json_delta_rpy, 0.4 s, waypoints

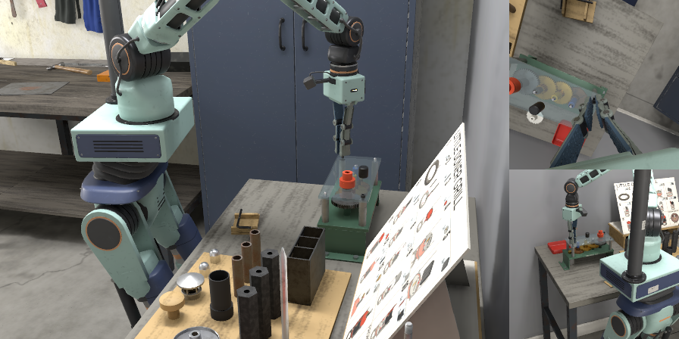R 493 64 165, 0 0 -100, -49 87 0, 8. Base. Camera 490 -1288 672, -15 91 -38, 99 14 -5

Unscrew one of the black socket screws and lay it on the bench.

{"arm": {"position": {"x": -4.7, "y": 3.2, "z": 26.7}, "rotation": {"roll": 0.1, "pitch": -0.1, "yaw": -5.9}, "grip": 0.00}, "base": {"forward": -0.2, "left": 0.1, "turn_left": 0.0}}
